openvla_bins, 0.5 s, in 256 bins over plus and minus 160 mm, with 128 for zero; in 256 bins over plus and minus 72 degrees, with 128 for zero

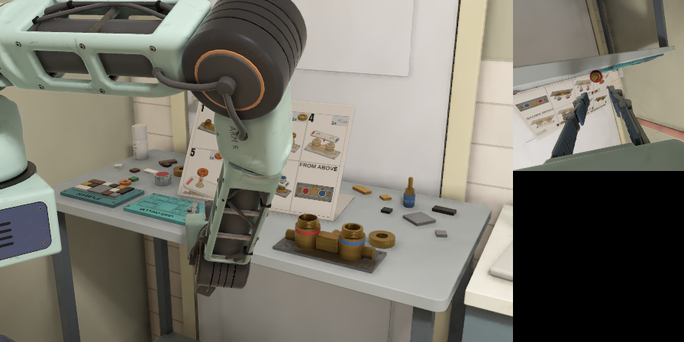R -81 73 1034, -13 -18 98, -99 6 -12, 46. Base. Camera 450, -1 -95 -31

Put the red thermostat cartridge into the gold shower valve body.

125 153 146 128 128 128 67 128 128 128
